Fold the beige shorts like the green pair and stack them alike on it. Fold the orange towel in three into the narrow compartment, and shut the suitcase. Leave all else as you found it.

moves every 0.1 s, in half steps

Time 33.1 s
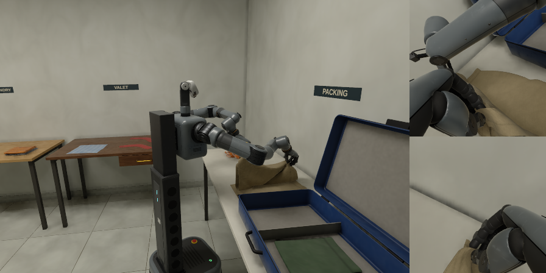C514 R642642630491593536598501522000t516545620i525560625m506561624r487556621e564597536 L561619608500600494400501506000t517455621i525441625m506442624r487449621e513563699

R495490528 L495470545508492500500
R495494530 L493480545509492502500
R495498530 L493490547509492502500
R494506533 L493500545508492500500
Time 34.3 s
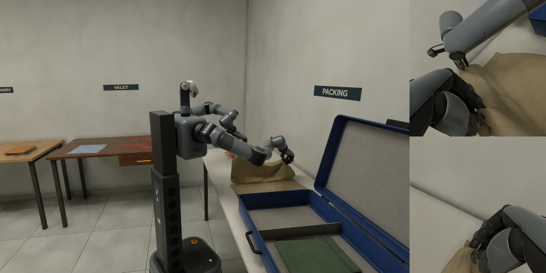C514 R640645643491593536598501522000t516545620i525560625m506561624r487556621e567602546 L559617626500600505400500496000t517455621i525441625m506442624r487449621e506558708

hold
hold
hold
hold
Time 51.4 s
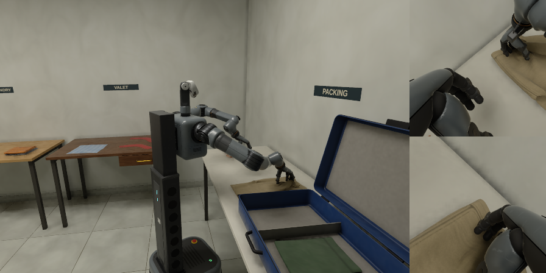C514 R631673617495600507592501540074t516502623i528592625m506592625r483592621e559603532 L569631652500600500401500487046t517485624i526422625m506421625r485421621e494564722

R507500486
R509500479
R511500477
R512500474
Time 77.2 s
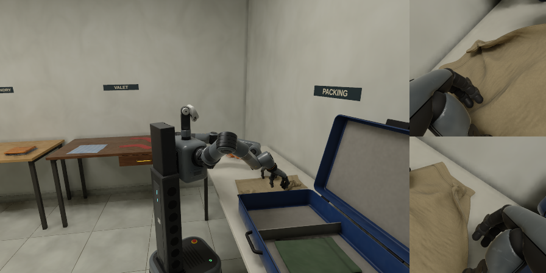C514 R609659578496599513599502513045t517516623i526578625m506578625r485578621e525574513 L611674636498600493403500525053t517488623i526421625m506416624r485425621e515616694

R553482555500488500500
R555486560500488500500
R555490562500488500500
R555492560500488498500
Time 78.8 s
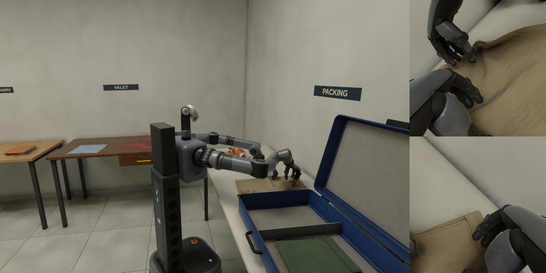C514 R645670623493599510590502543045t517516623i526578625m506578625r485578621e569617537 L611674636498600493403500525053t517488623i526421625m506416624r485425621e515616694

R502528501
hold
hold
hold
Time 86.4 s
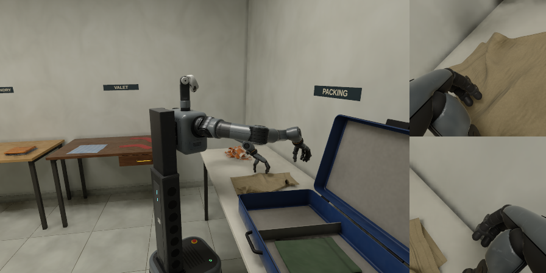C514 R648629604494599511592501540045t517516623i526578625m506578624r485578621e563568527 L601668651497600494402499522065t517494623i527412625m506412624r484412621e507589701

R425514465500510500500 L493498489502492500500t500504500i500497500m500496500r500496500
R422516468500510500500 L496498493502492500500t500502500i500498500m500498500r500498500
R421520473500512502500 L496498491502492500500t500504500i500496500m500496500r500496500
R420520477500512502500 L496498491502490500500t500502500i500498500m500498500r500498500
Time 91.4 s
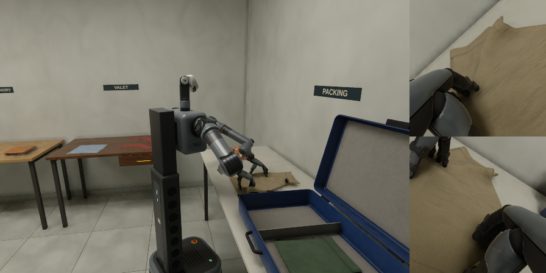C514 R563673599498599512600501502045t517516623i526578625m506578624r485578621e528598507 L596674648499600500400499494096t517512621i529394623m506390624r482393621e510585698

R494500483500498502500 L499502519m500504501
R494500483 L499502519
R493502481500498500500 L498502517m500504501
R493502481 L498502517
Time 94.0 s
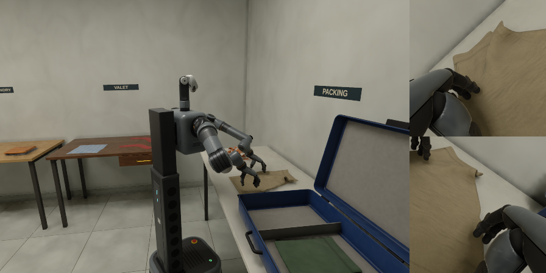C514 R568663590498600509599502510060t517508623i527585625m506585624r484585621e516591501 L595669655499600501400499492096t517510623i529398624m506397624r482397621e508582703

R557500531494494500500t500494500i501506500m500506500r499506500 L502500493
R560498534493494498500t500498500i500502500m500502500r500502500 L498498492
R559498537496494499500t500493500i501506500m500507500r499506500e554526534 L498498492
R561498536496494499500t500498500i500502500m500502500r500502500e554522536 L498500492
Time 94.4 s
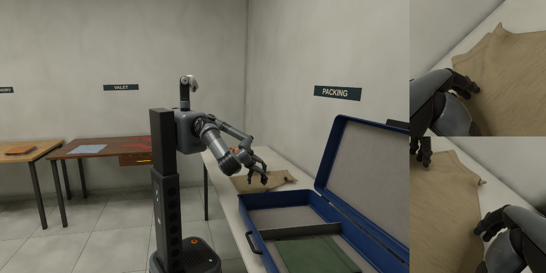C514 R581663597497600504599502515070t516504623i528590625m506590624r484590621e527598507 L595669654499600501400499492096t517510623i529398624m506397624r482397621e509582702

R561498536496494499500t500493500i501507500m500507500r499507500 L500502494
R556500533498494499500t500498500i500502500m500502500r500502500 L499502496
R549500529t500493500i501507500m500507500r499507500 L499500496
R541504525500498498500t500498500i500502500m500502500r500502500 L497500497
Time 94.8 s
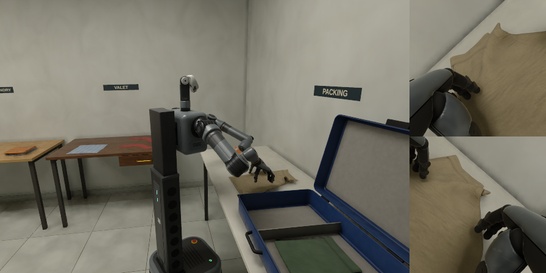C514 R593663604498600502598502518081t516498623i528596625m506596624r483596621e536603514 L595669653498600501400498492096t517510623i529398624m506397624r482397621e509582702

R532520519t501493500i501507500m500507500r499507500 L497506497
R524536514500500500500i500504500 L500512498
R521540511 L500514500
R515534509t500499500 L500512500
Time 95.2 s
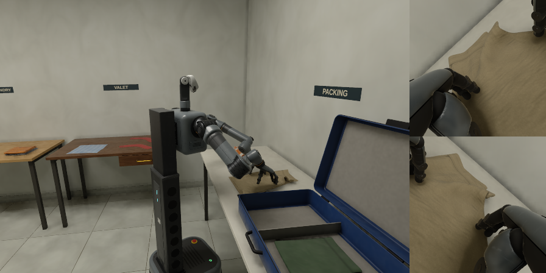C514 R599669607498600501598502519094t517491623i529602625m506602624r482602621e539608520 L595671652498600501400499492096t517510623i529398624m506397624r482397621e509583701

R505520503
R502506500 L498502499
hold
hold
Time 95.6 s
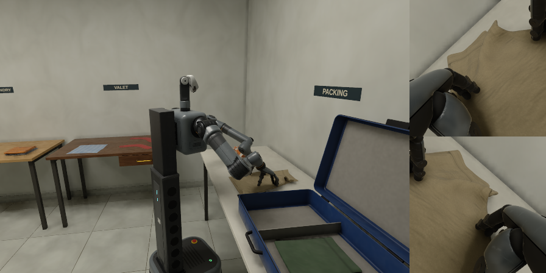C514 R600672608498600501598502519095t517491623i529602625m506602624r482602621e539609521 L595672652498600501400499492096t517509623i529398624m506397624r482397621e509583701

hold
R498502500 L500504500
R498506500 L500506500
R500508500 L498508500
R500508500 L498508500
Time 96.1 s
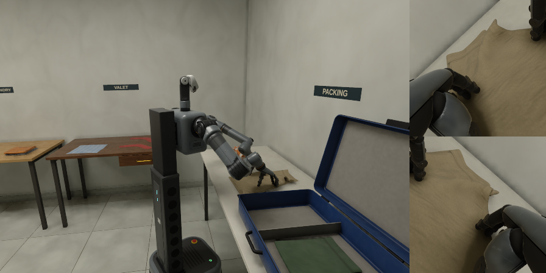C514 R600673608498600501598502519095t517491623i529602625m506602624r482602621e538610521 L595673652498600501400499492096t517510623i529398624m506397624r482397621e509584700

R500508500 L500508500
R500508500 L500508500
R500506500
R500508500 Lt500499500
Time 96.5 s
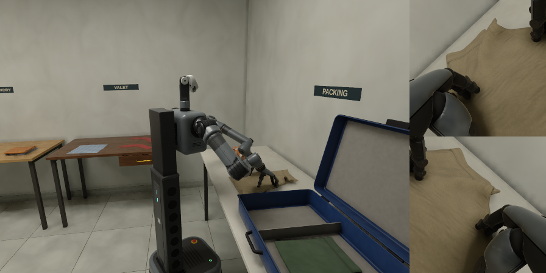C514 R600674608498600501598501519095t517491623i529602625m506603624r482602621e538610521 L595674652499600501400499492096t517510623i529398624m506396624r482397621e509584700

L500508502m500501501
hold
R500506500
Rm500500501
Li500499500
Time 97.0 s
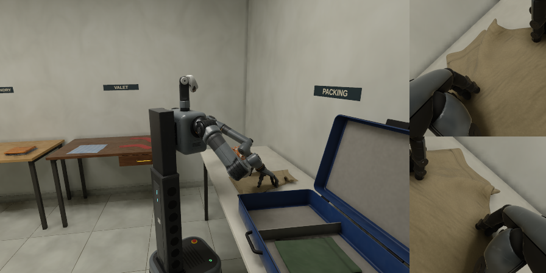C514 R600675608499600502598501519095t517491623i529602625m506603624r482602621e538611521 L595674652500600501400500492095t517509623i529398624m506397624r482397621e509585700

hold
Rt500502501i500498500m500498501r500499500 Lt500496501i500503501m500503500r500503500
Rt500506501r500495500 Lt500494502m500501500r501506500
R500508500t500519503i499491502m500494500 Lt500486503i500507502m500503501
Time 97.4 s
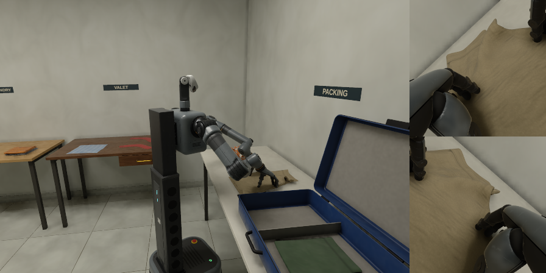C514 R600675608499600502598500519091t517494624i529601625m506602625r483600621e538611521 L595674652500600501400500492091t517506624i529399625m506398624r483401621e509585700

R500510500t501532503i499484503m500491500 L498508500t500480502i499510502m500505501r500504500
Rt501536501i499480504m500489501 Lt500476501i499513502m500507501
Rt502532497i499481501m500489500r500497500 Lt501468499i499518502m500510501
R501510498t502524496i499485500m500492500r500496500 Lt502470496i499519501m500511500r500502500
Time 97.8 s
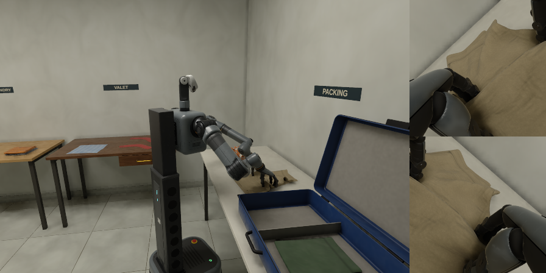C514 R600674608499600502598501519041t517529625i527584628m506590625r483596621e538611522 L595674652500600501400500492055t517479626i527411627m506405625r483404621e509585700

Rt502523490i498475494m500479497r501494500 Lt502475494i499518499m500510499r500503500
Rt502517490i498478493m500480497r501493500 Lt503476489i498526494m500520497r501506500
Rt500503496i499487496m500488499 Lt501493495i499517495m500514498r501506500
Rt498479504i501508500m500506501 L497508505t499517502i500500498m500503500
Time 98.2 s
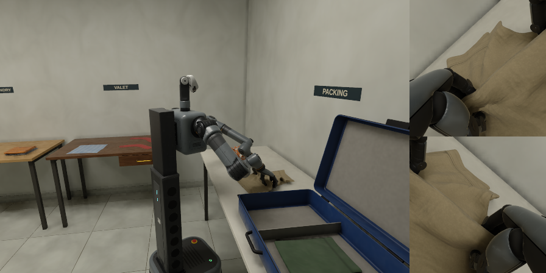C514 R600675608499600502598501519012t519541618i525567623m506572623r484589621e538611522 L595674652500600501400500492014t519458618i526430623m506424623r484410621e509585700

Rt498465506i502519502m500515502 Lt498536506i501484501m500490502r500503500
Rt499465504i502521501m500516501r500499500 Lt498536505i502482502m500488502
Rt499471500i502518500m500513501 Lt499523502i502484501m500490501
Rt500481498i501512499m500509500 Lt499513500i501489500m500493501
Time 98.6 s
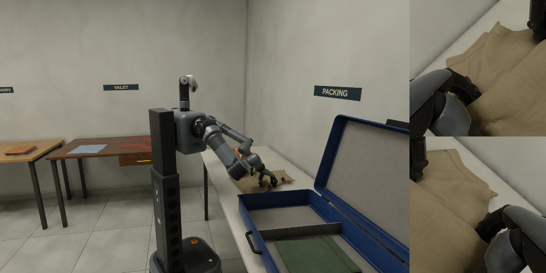C514 R600675608499600502598501519068t517504623i527588625m506588624r484588621e538611521 L595674652499600501400499492066t517494624i527412625m506412624r484412621e509585700

Rt500488498i501508499 Lt499507499i501492499m500495500
Rt500498500i500501500m500500501r500498500 L500508502t500500499i500498499m500501500r500502500
Rt500506501i499494501m500496501r500496500 Lt500496500i500503500m500504500r500504500
R502508500t500508502i499493501m500495501 Lt500494500i499506500m500505500
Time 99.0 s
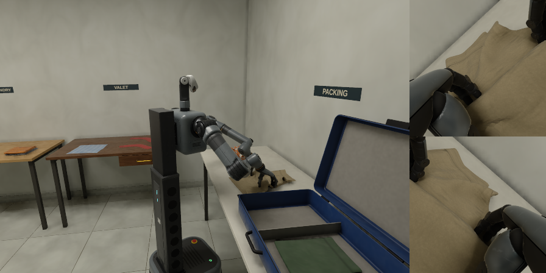C514 R600675608499600502598501519073t517500623i527590625m506589624r484586621e538611522 L595674652499600501400500492068t517495623i527410624m506411624r484414621e509585700

Rt500507500i499494500m500495500 Lt500494500i499506500m500505500
R500510498t500506500i500496500m500496500 L499508502t500493500i500504500m500502500r500502500
Lt501479499i499511500m500506500r500503500
Rt500505500i500497500r500498500 Lt502469495i499518499m500509499r500504500
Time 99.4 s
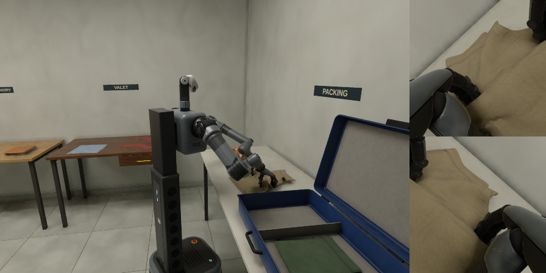C514 R600675608499600502598500519064t517506623i527586625m506586624r484584621e538611522 L595674652500600501400500492050t517482623i527417624m506415624r484417621e509585700

Rt501518500i499489500m500494500r500495500 L498510500t501477496i499515499r500504500
Rt502530496i499482498m500491499 L499510502t501490498m500507500r501506500
Rt503538492i498477497m500487498r500495500 Lt500503501i500503500m500502501r500504500
Rt502528492i498481496m500487498r501492500 Lt499513503i500498501m500499501r500501500
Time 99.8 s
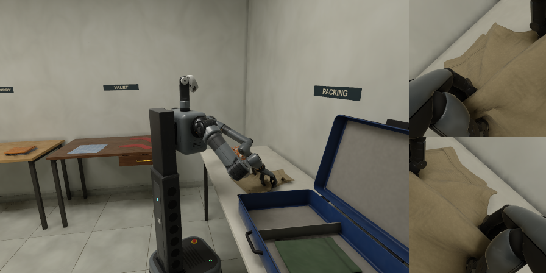C514 R600675608499600502598501519018t519537619i526569623m506574622r485579621e538611522 L595674652500600501400500492027t518468621i526426624m506423624r485423621e509585700

Rt501511497i499488498m500490499r501489500 Lt499519503i501494501m500497501r500497500
Rt499496502i500495500m500494501r501488500 Lt499518502i501493501m500496501
R500508498t499491504i500498501r501491500 Lt499515501i501493501m500496501
Rt499491504m500498502r501493500 Lt500510500i501493500
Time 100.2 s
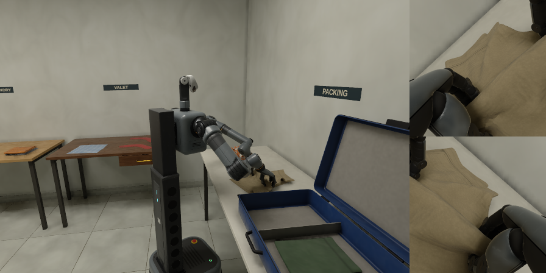C514 R600675608499600502598501519014t518535621i525565623m506567623r486566621e538611522 L595674652500600501400500492050t517488624i526422625m506420624r484420621e509585700

R499510496r500495499 L501508504t500507500m500497501r500499500
R499512496t499496502i500499501m500499501 Lt500498500i500499500m500501501r500502500
Rt499495501i500502501m500501501r500501500 Lt500493500i500503500m500501500r501506500
R499512496t499489501i501507501m500506501r499509500 Lt501479498i499510500m500504500
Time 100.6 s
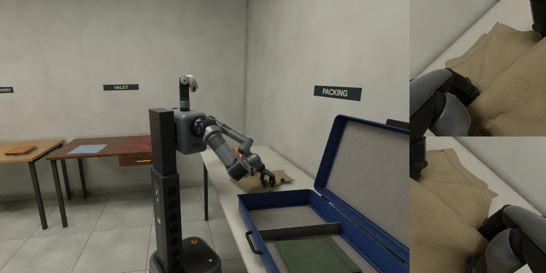C514 R600675608499600502598501519018t517531623i525565624m506567624r486564621e538611522 L595674652499600501400500492049t517487624i526422624m506421624r485423621e509585700

R499512496t499486501i501512501m500510501r499513500 Lt502468493i499517497m500508498
R499510496t500487501i501512501m500510501 Lt503468491i499519496m500510498r500503500
R501510498t500489501i501511501m500509501r499507500 L499510504t501481495i499514497m500509499r501506500
Rt500491500i501509500m500507500 Lt500499501i500505500r501508500
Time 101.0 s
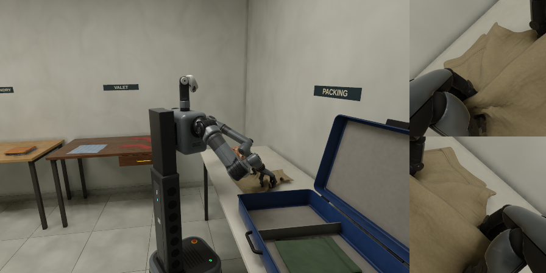C514 R600675608499600502598501519041t517517624i526575625m506576624r485576621e538611522 L595674652499600501400499492009t518459618i525436622m506431623r485429621e509585700

Ri501508500m500506500 L500508502t499506503i500502501m500503501r501508500
Lt499507503i500501501r501506500
R501508498 Lt499506502i500500501m500502501r500505500
Rt500504500i500500501r500496500 L499510502t499505502i500499501m500501501
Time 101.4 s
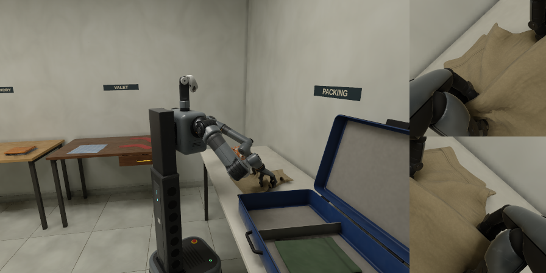C514 R600675608499600502598501519049t517513623i526579624m506580624r485577621e538611522 L595674652499600501400499492015t517467621i525437623m506432624r486437621e509585700

R501510498t501512499i500495500m500498500 Lt500505502
Rt501520497i499491499m500495500 Li500498501r500502500
Rt501521496i499489498m500494499
Rt501517496i499489498m500494499r500498500 L499510502
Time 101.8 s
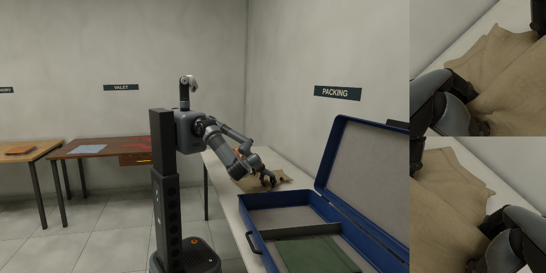C514 R600675608499600502598501519024t518532621i526571623m506575623r485573621e538611522 L595674652499600501400500492019t517470623i525437624m506432624r486439621e509585700

Rt501512497i499490498m500494499r500496500 Lt500503500i500497501m500500501r500498500
Rt500504500i500494500m500496501r500495500 L497508503t500506500i501493501m500497500r499493500
Rt500498502i500498501r500495500 Lt500509501i501490501m500495501r499490500
R500508498t499495502r500496500 Li501490501m500495501r499490500
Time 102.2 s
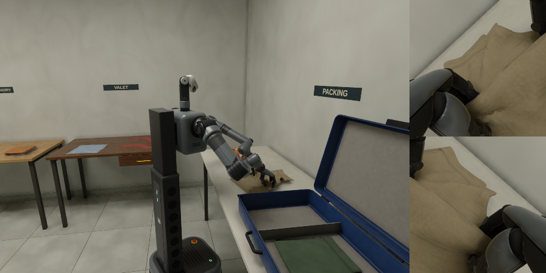C514 R600675608499600502598501519015t518536621i525566624m506570623r486568621e538611522 L595674652499600501400499492028t517476623i525433624m506430624r485431621e509585700

R499510496t500495502m500499501r500496500 Lt499507501i501490501m500495501
Rt500496502r500496500 Lt499505500i501491501
Rt500496501i500500501 Li501492501m500496501
R501512498 Lt500498500i500498501m500501501r500503500
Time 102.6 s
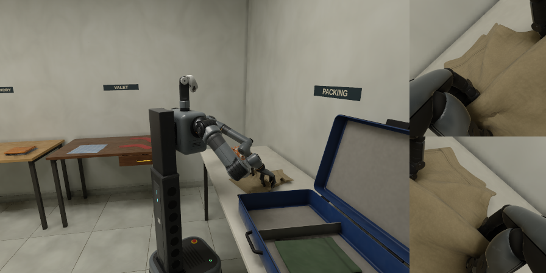C514 R600675608499600502598501519019t517532622i525566624m506569624r486564621e538611522 L595674652499600501400499492037t517481624i526428624m506426624r485427621e509585700

Rt499496501i500501501r500501500 Lt500494499i500500501m500501500r501506500
Rt499495501i500503500r500503500 Lt501483497i500506499m500504499
R499512496t500493501i500504500m500501501r500505500 Lt502474493i499512497m500507498
R499510496r500505500 L501508504t502475492i499513496m500507498r500502500
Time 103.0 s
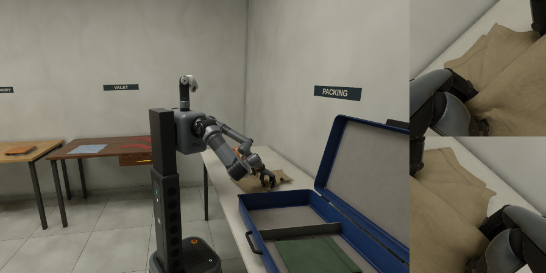C514 R600675608499600502598501519023t517528623i525567624m506569624r486568621e538611522 L595674652499600501400499492013t518462620i525435623m506431623r486432621e509585700

Rt500494501i500504501 L501508504t501487496i499508498m500505499r500502500
Rt500499501i500501501m500499501r500498500 Li500506499m500504500r500503500
Rt500503500r501494500 L499508502t501493498i499507499m500504500r500503500
Rt501513497i500495499m500497499 Lt501493498m500504500r500503500
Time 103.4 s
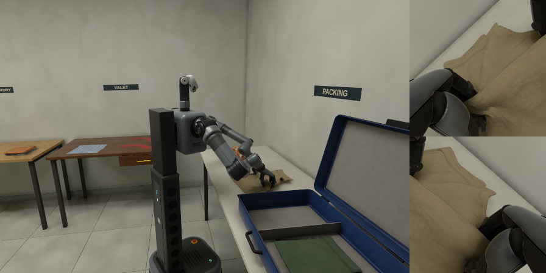C514 R600675608499600502598501519024t517527624i525567625m506568625r486566621e538611522 L595674652499600501400499492007t518459620i525437623m506434623r486435621e509585700

Rt502522493i499489497m500494498r500496500 Lt501496499i500505499r500503500
Rt502523492i499488496m500493497r500498500 Lt501494499i499506499m500503500r500503500
Rt503526488i499484494m500491497r500498500 L499510504t502486495i499512497m500506499
Rt503523489i499484494r500498500 Lt502482492i499514496m500507498r500502500
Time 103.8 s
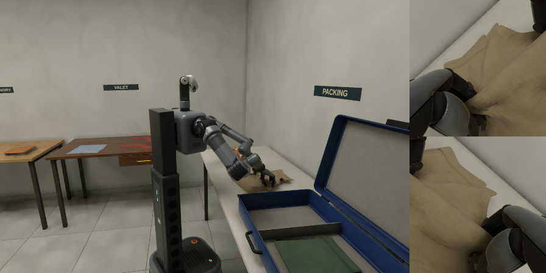C514 R600675608499600502598501519005t518541620i525562623m506564623r486563621e538611522 L595674652499600501400499492005t518459620i525438623m506437623r486438621e509585700

Rm500493498 Lt503477488i499517494m500508497r500502500
Rt503523489i499484494m500492498r500498500 L499508504t503476488i499518493m500508497r500503500
R501510498i499483495r500497500
Rt503523488i499482494m500491497 L499510504t504476487m500508497
Rt503524488m500491497r500497499 Li498519493
Ri498482493m500490497r500497499 Lm500509497r500502499
Rt504525488r500497499
Lt504475488
Ri498481493 Lt504475487
Rr500497499 Li498520493m500509497r500502500
Rt504526487 L499510504t504474487
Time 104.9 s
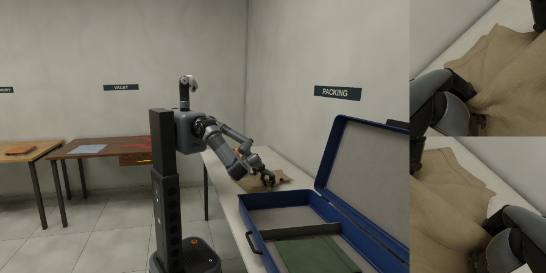C514 R600675608499600502598501519005t518541621i525562624m506562624r486561621e538611522 L595674652499600501400499492003t518458621i525438624m506438624r486442621e509585700

R499512496
L499510504m500510496r500502500
Rm500490497 Lt504473486i498521492
Rr500497500
Lr500502499
Ri498480493m500490496
Rr500497499 L499510504
R499502496t504527486i498480492m500489496 L499502504m500510496
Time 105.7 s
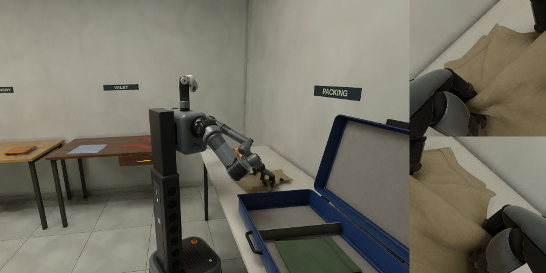C514 R600675608499600502598501519005t518541621i525562624m506562624r486560622e538611522 L595674652499600501400499492003t518458621i525438624m506439624r487443621e509585700

R499490496r500496499 L497488505
R499474496 L497472505
R499458496i498479492 L497456503
R497448497498502499500t504528486 L497446503m500510496r500502500
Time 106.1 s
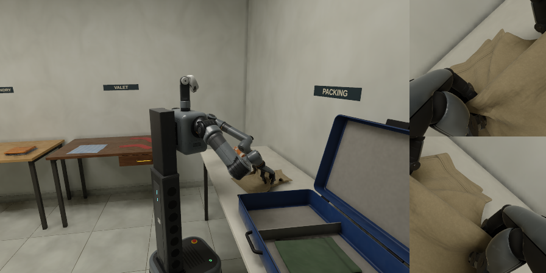C514 R600668608498600502598502519004t518541621i525562624m506561624r486558622e538609520 L594667652499600501400499492003t518458621i525438625m506439624r487443621e509581702

R497442497 L497442503500500500500
R497442497m500489496r500497499 L497442503
R500440498t504529485i498479491e512472489 L497442505t504472485
R498442499e514470490 L495442505
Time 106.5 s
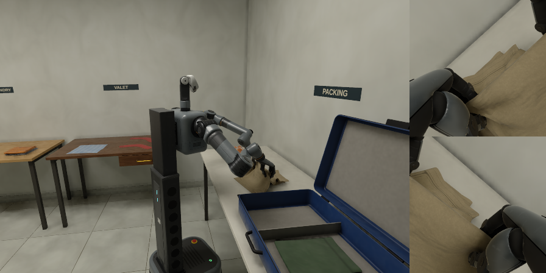C514 R599656608499600501598501518004t518541621i525562625m506561625r486558622e540605519 L594655652499600501400499492003t518458621i525438625m506439624r487443622e508574706

R497440497 L495440503500500500500
R495440497m500488495 L495440505
R495440497 L495440505
R495440497500500500500 L495440505
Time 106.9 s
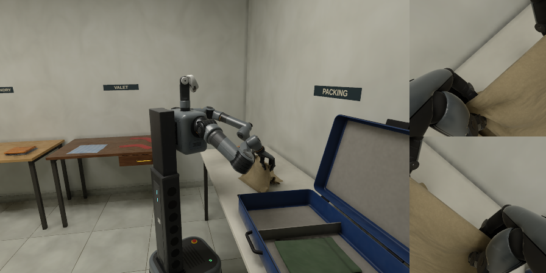C514 R598644608499600501598501518004t518540621i525562625m506561624r486558622e542600517 L593643652499600500400499492003t518458621i525438625m506439624r487443622e507567709

R495440497 L495440505500500500500
R495440497 L493440506
R494440500i498478491 L493442506
R494440500 L493440506498498500500i498522491
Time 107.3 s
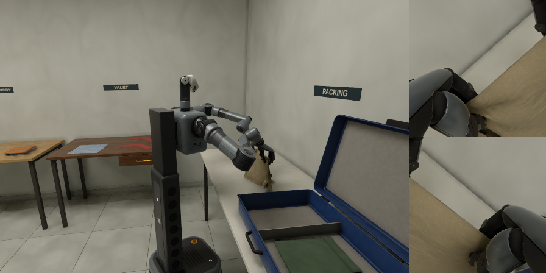C514 R597632608499600502598501518004t518540621i525562625m506561624r486558622e544596517 L591631652499600500400499493003t518458621i525438625m506439624r487443622e505561711

R493440498500500500500e512476499 L493440506
R493440498 L493438506m500511496
R493440498 L491438504
R492440500500502500500 L491440504500500500500
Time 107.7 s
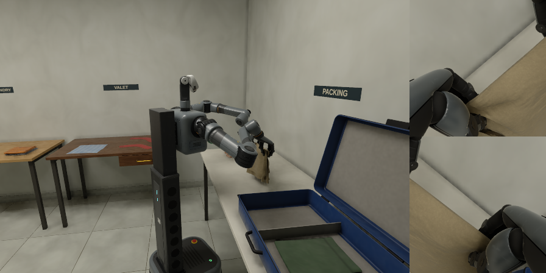C514 R595619608499600502598501518004t518540621i525562625m506561624r486558622e547592517 L589618652499600499400499492003t518459621i525439625m506439624r487444622e502555713

R492440500e511508510 L493440506
R492438502502500500500e507556537 L491440506
R492440500e507594566 L491438506500500500500
R490444501e508590580 L491442506
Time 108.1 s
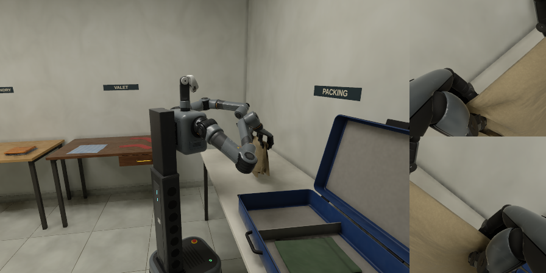C514 R593607609499600504598501518004t518540621i525562625m506561624r486558622e549603524 L588606652499600498400499492003t518459621i525439625m506439624r487444622e500550715

R490448501500500502500e513562577 L491446506
R490456501e517532558 L493452506498500500500
R494464501e520504530 L493462504
R498476500e516488506 L495472503t504471485
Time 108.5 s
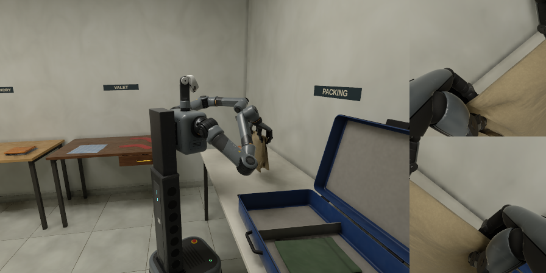C514 R592598610498600504598501518004t518540621i525562625m506561624r486558622e552611537 L586598653499600497400499492003t518459621i525439625m506439624r487444622e498546716

R500488498
hold
Lr500502499
Lm500511495
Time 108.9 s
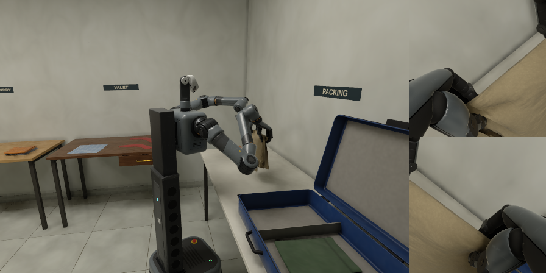C514 R592598609498600504598502518004t518540621i525562625m506561624r486558622e553610537 L586597653499600497400498492003t518458621i525438625m506439624r487444621e497546716

hold
hold
hold
hold
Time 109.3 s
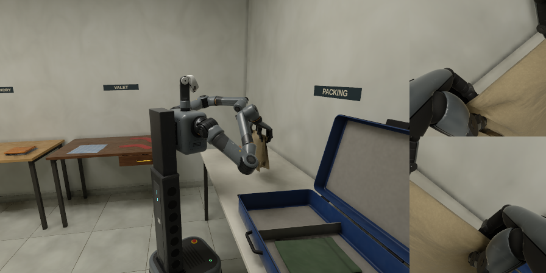C514 R592598609498600504598502518004t518540621i525562625m506561624r486558622e553610537 L586597653499600497400498492003t518458621i525438625m506439624r487444621e497546716

hold
hold
hold
hold
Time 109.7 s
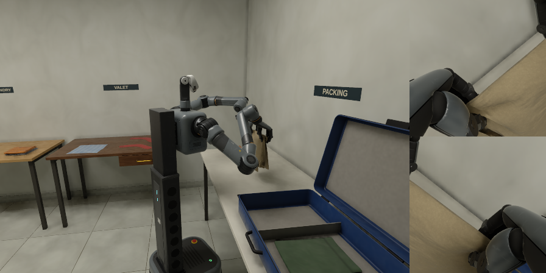C514 R592598609498600504598502518004t518540621i525562625m506561624r486558622e553610537 L586597653499600497400498492003t518458621i525438625m506439624r487444621e497546716

hold
hold
hold
hold
